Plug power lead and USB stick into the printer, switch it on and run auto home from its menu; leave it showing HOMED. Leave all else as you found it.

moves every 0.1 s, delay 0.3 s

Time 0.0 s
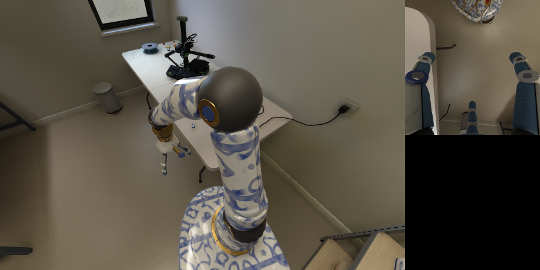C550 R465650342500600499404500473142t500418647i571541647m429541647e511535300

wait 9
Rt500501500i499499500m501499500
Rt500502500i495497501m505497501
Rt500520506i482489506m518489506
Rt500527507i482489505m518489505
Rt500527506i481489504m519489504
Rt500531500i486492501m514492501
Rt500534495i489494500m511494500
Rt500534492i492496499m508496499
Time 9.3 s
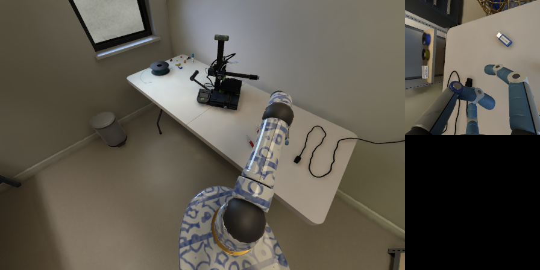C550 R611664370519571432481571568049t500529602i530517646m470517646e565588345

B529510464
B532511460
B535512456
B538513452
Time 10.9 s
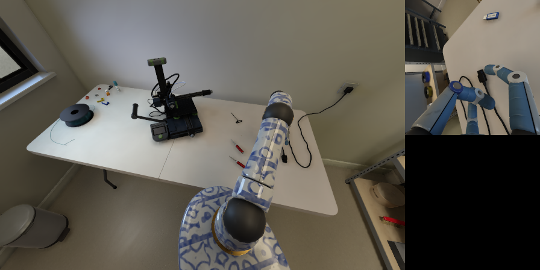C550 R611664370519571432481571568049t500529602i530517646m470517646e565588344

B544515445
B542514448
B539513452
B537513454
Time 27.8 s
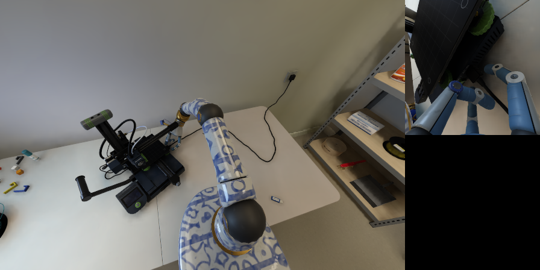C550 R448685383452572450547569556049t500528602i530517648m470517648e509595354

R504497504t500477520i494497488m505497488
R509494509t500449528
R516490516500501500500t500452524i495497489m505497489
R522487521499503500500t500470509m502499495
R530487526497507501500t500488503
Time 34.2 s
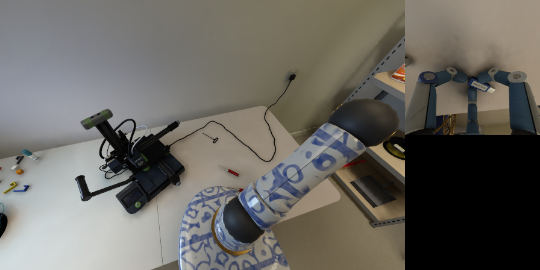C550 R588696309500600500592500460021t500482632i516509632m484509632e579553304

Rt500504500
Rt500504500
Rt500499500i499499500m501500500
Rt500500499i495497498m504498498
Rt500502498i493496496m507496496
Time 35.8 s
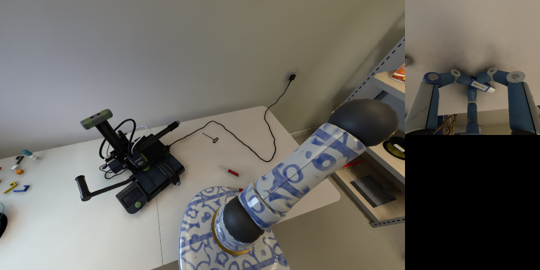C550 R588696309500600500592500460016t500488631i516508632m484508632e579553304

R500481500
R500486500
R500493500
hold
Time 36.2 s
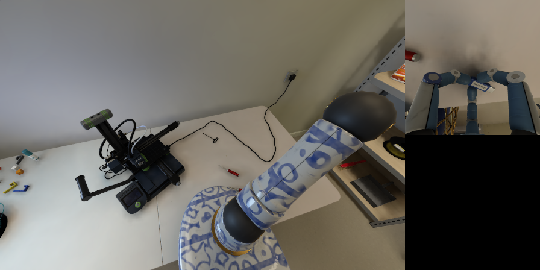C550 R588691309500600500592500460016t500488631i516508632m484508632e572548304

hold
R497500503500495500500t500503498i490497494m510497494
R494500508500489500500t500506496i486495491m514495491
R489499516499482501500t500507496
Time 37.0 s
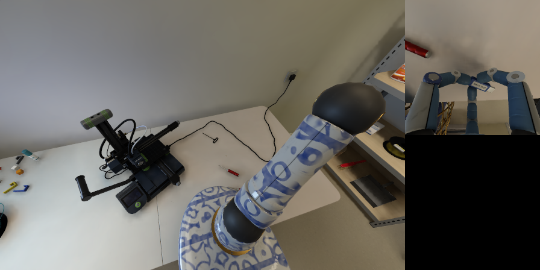C550 R586686313500600500597500475016t500488631i516508632m484508632e566545307

R481499528500469501500
R481499528500469501500
R481499527501469501500
R480499527501468501500
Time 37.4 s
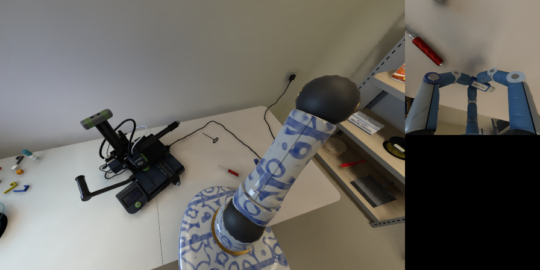C550 R579686323499600499599501515016t500488631i516508632m484508632e560545313

R479499526500468501500
R479499525500469501500
R478499522501469501500
R476499520501469501500
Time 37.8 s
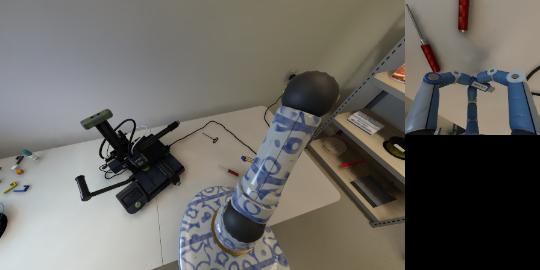C550 R570686335499600499581502559016t500488631i516508632m484508632e554546317

R474499519501469501500
R473499518501469501500
R472499516501468501500
R472499515501469501500
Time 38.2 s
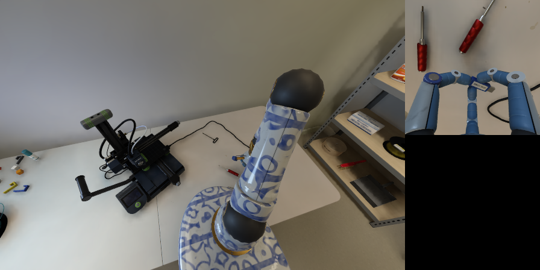C550 R559685346498600498538502592016t500488631i516508632m484508632e549547321

R471499515501469501500
R471499515501469501500
R471499515501469500500t500505497i484496490m516495490
R471499514501469501500
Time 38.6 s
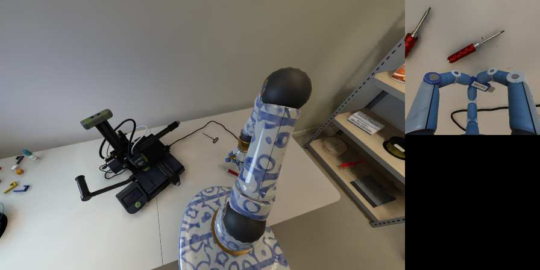C550 R547685353497600499491501600016t500488631i516508632m484508632e545547323

R471499514501469501500
R472499514501469501500m516495489
R471499515501469501500
R471499514501469501500
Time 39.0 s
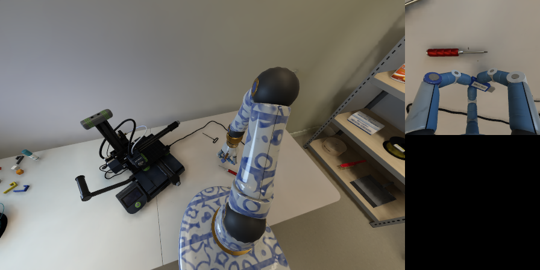C550 R535685360497600498447500585016t500489631i516509632m484508632e542549326

R471499514501469501500
R472499515501469501500t500504498i484496489
R472499515501469501500
R471499514502469501500e499510511
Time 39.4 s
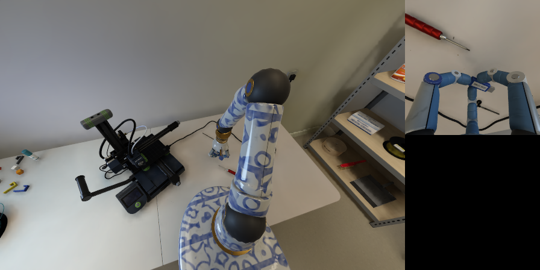C550 R522684366497600498414498550016t500489631i516509632m484508632e539551330

R470499514502468501500e499511511
R472499514501469501500e498513512
R472499514501469501500e497514512
R472499514502470501500m517495489e496514512
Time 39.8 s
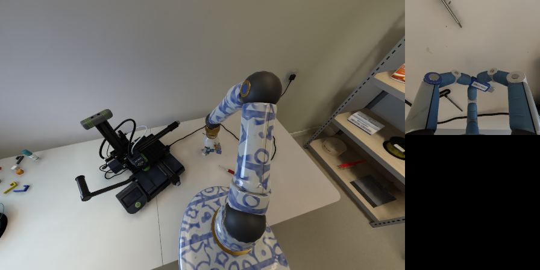C550 R509684373496600498400497504016t500489631i516509632m484508632e538555334

R472499513502471501500
R474501509501476501500
R475503503501480501500
R475507493501486500500
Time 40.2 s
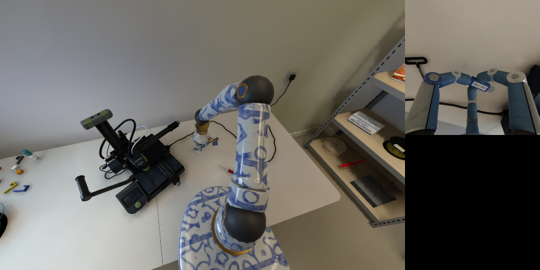C550 R499684378496600498407496463016t500489631i516509632m484508632e536561339

R474511485501491500500
R476511482i483496489
R480511482500498501500
R485509485
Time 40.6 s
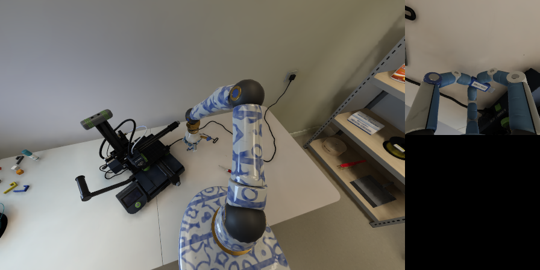C550 R487685381496600498425495434016t500489631i516509632m484508632e532566343

R489506489t500503499
R494503494
hold
Rm517496488
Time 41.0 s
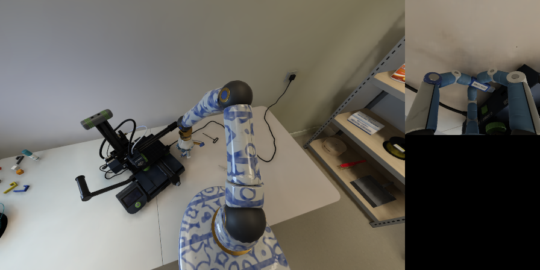C550 R477690373496600498430495429016t500489631i516509632m484508632e525567344

hold
hold
R497500497500500499500
R494500494500500498500
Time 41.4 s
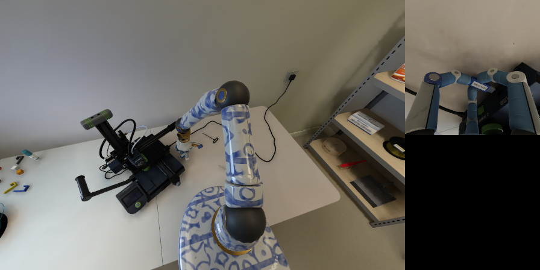C550 R475691371496600498430495429016t500488632i516509632m484508632e524567344

R494499493
R495499494
hold
hold
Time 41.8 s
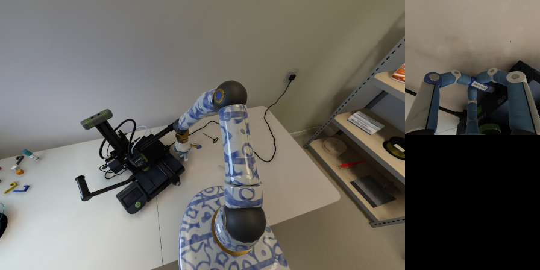C550 R474691370497600498430496429016t500488632i516509632m484508632e522567344

hold
R499500499i483497489
R498501498
hold
R499500499
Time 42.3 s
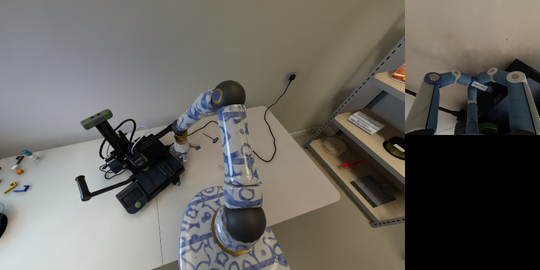C550 R473691368497600498430497429016t500488632i516509632m484508632e520566343

R498499498
R498499498t500502499m517497489
R498500498m517497488
Rm518497488
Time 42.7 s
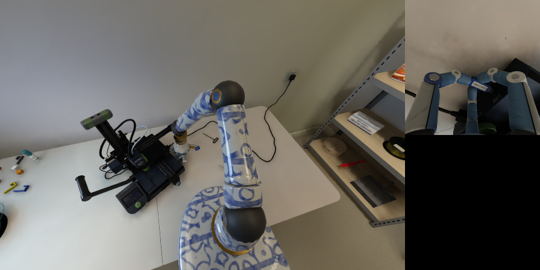C550 R472691368497600498430497429016t500488632i515509632m484508632e520566343

hold
Rm517497489
hold
R499499499
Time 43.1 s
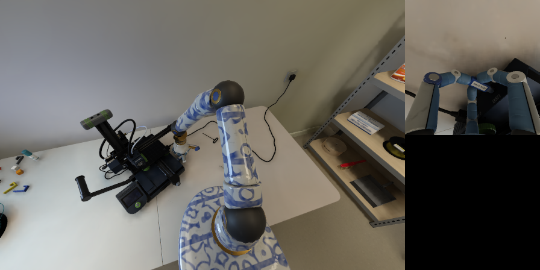C550 R472691368497600498430497429016t500488632i515508632m484508632e519566343

R500499500m518497488
R501499501
Rm517498489
hold
R501500500
hold
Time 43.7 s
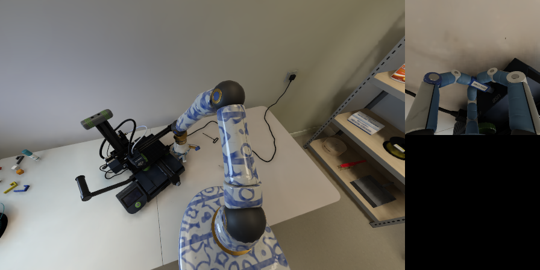C550 R472691368497600498430497429016t500488632i515508632m484508632e520566343

hold
hold
R500500500
hold
R499500499
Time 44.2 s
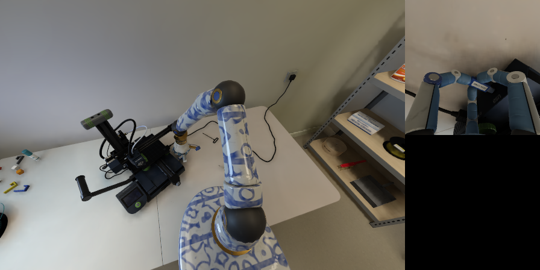C550 R472691368497600498430497429016t500488632i516508632m484508632e520566343

R498500498
R498500498
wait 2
R499500499497500503500
R498501497493500507500
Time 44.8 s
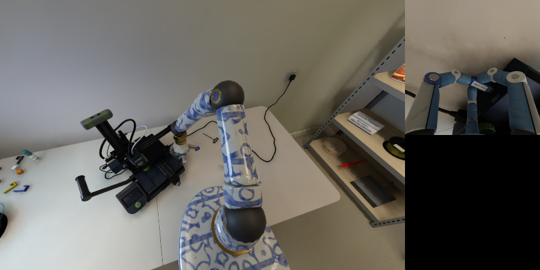C550 R472691367497600498430497429016t500488632i516508632m484508632e519566343

R494501493492500509500
R490500490493499508500
R491499491
R494499494498500502500
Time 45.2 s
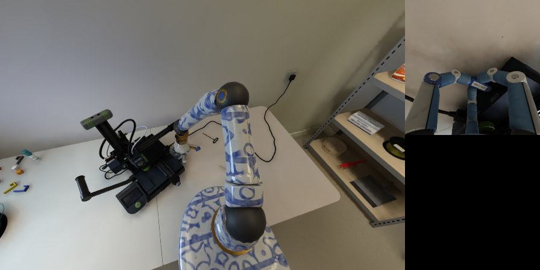C550 R471692367493599493430490429016t500488632i515508632m484508632e524568345

hold
R497500496
hold
R498501498
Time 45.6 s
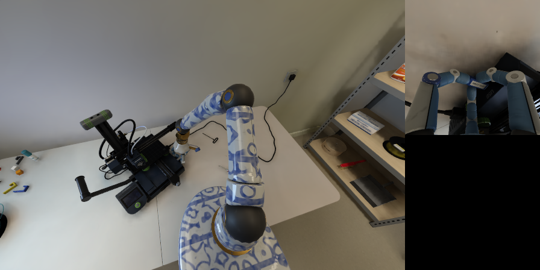C550 R469692364485598487431480430016t500486632i515507632m484507632e528571347

R500501500
R502500502500501499500
R503500503
R502500503
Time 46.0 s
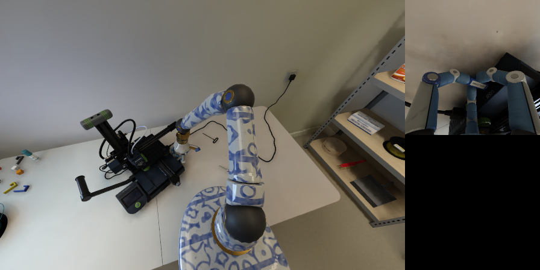C550 R469692365485598486431480430016t500486632i515507632m484507632e529572347

R501500502500500500500
hold
hold
Rt500501499i491498495m509498495
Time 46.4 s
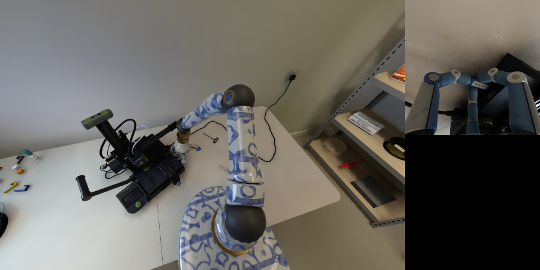C550 R470692366486598486431480431017t500488632i516510632m484510632e529572347

Rt500499500i500499500m500499500
Ri501500500m499500500
Rt500498500i502501500m498501500
Rt500497500i502501500m498501500
Rt500497500i502501500m497501500
Rt500491501i505502500m495502500
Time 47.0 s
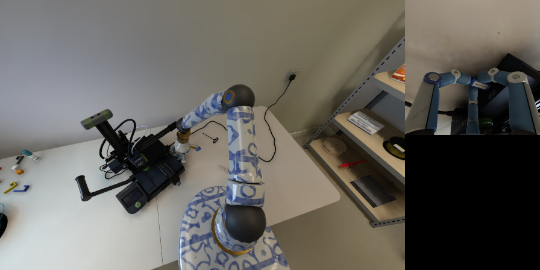C550 R470692366486598486431480431017t500488632i516510633m484510632e529572347

Rt500491501i503501500m497501500
hold
hold
R502498501
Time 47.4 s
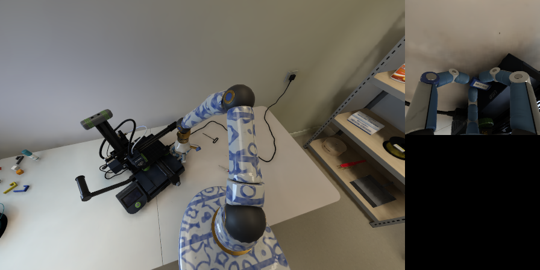C550 R470692366486598486431480431026t500483632i519512633m481512632e529572347

R504495504
R507490508500500501500
R510486512499500503500
R508485512497500508500
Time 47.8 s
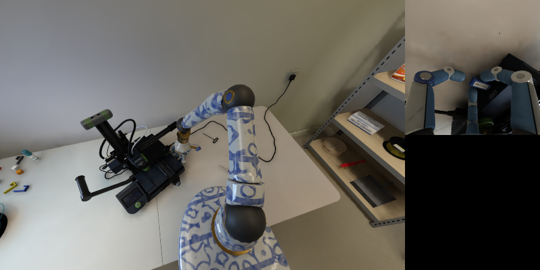C550 R470691366486598486431480431032t500476633i521512633m479512633e530572347

R502489509496501513500
R497491508495501515500
R495492507495501516500
R495493506495501517500
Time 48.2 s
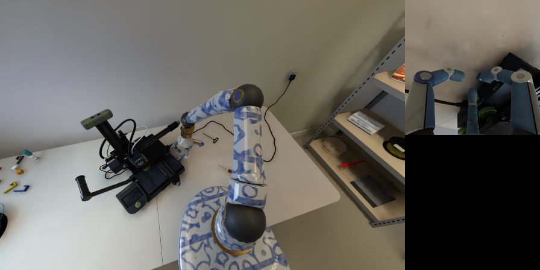C550 R473686370480597484432475431032t500476633i521512633m479512633e538572347

R495492506495501517500
R494492506495500517500
R494493507495500517500
R495493506495501517500
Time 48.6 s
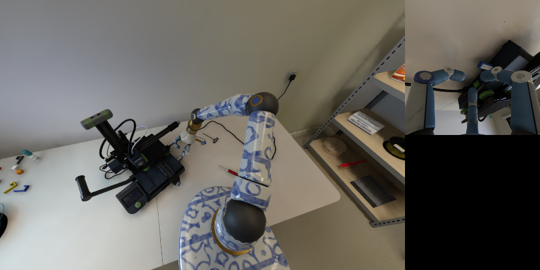C550 R471683373461589479438457434032t500476633i521512633m479512633e552581348

R495493506495501516500
R495494505495501514500
R496495504496501512500
R497497502498501508500
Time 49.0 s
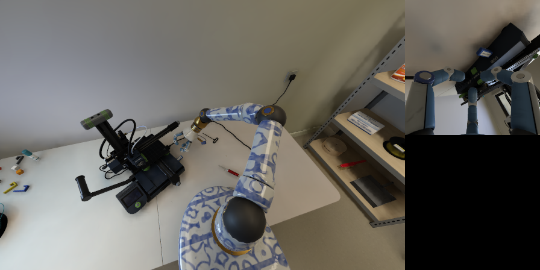C550 R467678376437573472453436439032t500476633i521512633m479512633e564595348

R499499501
hold
hold
hold
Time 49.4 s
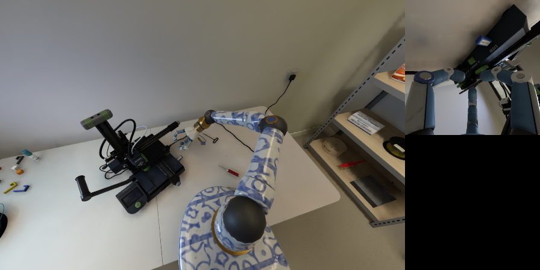C550 R465675378425559470464426444032t500476633i521512633m479512633e569606348

Rt500508504i496498502m504497502
Rt500525508i496500514m503498515
Rt500541504i497502521m501499521
Rt500546493i494501517m504497517
Rt500533489i493499508
